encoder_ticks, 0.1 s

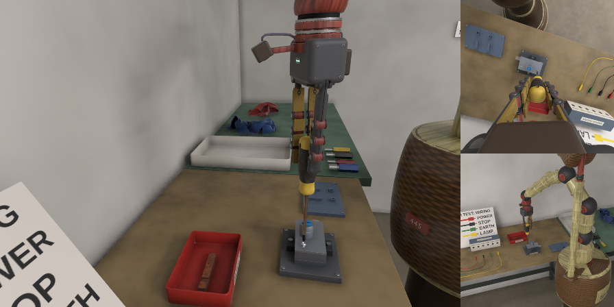R joints -6 -1 36 97 0 48 -166, 523 52 232, 0 -1 -100, 14 99 -1, 31. Torso joints 261. Camera 753 448 412, -22 -91 -36, -97 25 -4
1978,2032,2457,3154,2044,2595,164,31,261

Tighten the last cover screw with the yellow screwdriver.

1978,2033,2460,3156,2042,2588,166,1,261
